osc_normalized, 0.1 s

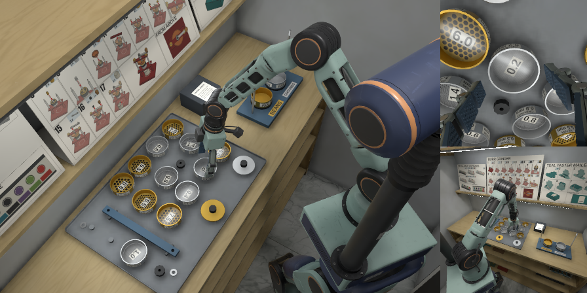R 446 320 65, 2 17 -98, -99 12 0, 91. Base. Camera -323 571 1252, 55 -22 -81, -37 -93 0

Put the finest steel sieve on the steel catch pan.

[-0.002, 0.000, -0.041, 0.000, 0.000, 0.000, -0.31, 0.000, 0.000, 0.000]
